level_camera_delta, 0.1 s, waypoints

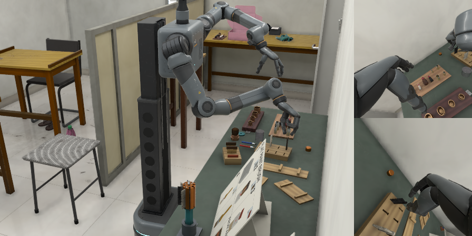R 505 772 1618, -18 91 -37, 89 0 -45, 6, tips 17 30 124, 25 62 125, 6 44 75, -13 40 67. L 482 600 1995, -7 99 -14, -89 0 45, 96, tips 17 13 122, 29 -106 123, 6 -107 125, -18 -107 121. Base. Camera 885, -1 39 92, 100 1 0

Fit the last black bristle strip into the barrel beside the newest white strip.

R500526500500500500501t500499499i500500500m500500501r500500501 L500499499 B500500500
